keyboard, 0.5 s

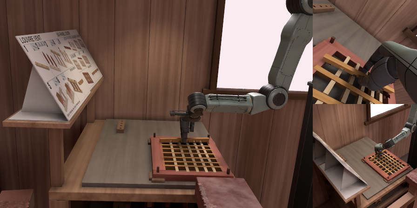R 156 523 1373, -1 99 12, -3 -12 99, 0, tips 19 41 149, 22 68 150, 8 52 88, -14 49 79. Base. Camera 592, 1 26 97, 100 -5 0

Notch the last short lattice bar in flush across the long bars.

> r11 s2 k1 e4 middle 0 0 -1 ring 0 0 -1
